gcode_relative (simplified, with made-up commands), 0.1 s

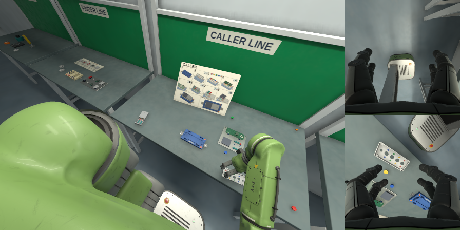R 389 -125 110, 0 0 -100, -68 74 0, 79, tips 18 -52 147, 18 44 145, -18 44 145, -18 -44 145. L 61 597 96, 0 0 -100, 99 -11 0, 126, tips 18 74 147, 18 -74 147, -18 -74 147, -18 74 147. Base. Camera 95 41 736, 53 32 -78, 52 -85 0

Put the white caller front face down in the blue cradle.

T1 G91 G1 X1.4 Y-5.1 Z-3.0 A-0.3 B-0.3 C6.1 S65.2
T1 M100 (thumb) 0.0 3.6 -1.1
T1 M100 (index) 0.0 1.6 2.5
T1 M100 (middle) 0.0 1.6 2.5
T1 M100 (ring) 0.0 -1.6 2.5
